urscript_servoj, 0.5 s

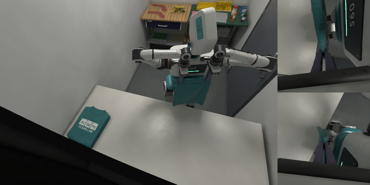R joints 146 35 -94 124 -36 89 -3, 227 -103 366, 0 0 -100, -100 0 0, 7. L joints 122 30 -69 123 135 -103 13, 228 99 367, 0 1 -100, -100 0 0, 9. Torso joints 370. Base. Camera 934 -316 1218, -58 -10 -81, -2 99 -11
servoj([2.5565, 0.6115, -1.6435, 2.1636, -0.6219, 1.5475, -0.0560]) # right
rq_move(242) # right
servoj([2.1245, 0.5312, -1.1971, 2.1466, 2.3530, -1.8013, 0.2339]) # left
rq_move(238) # left
set_torso([0.370])
set_base([0.000, 0.000, 0.0000])

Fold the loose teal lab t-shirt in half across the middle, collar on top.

servoj([2.5587, 0.6141, -1.6425, 2.1660, -0.6202, 1.5478, -0.0534]) # right
rq_move(246) # right
servoj([2.1269, 0.5262, -1.1961, 2.1472, 2.3520, -1.8012, 0.2331]) # left
rq_move(245) # left
set_base([-0.009, 0.000, -0.0726])
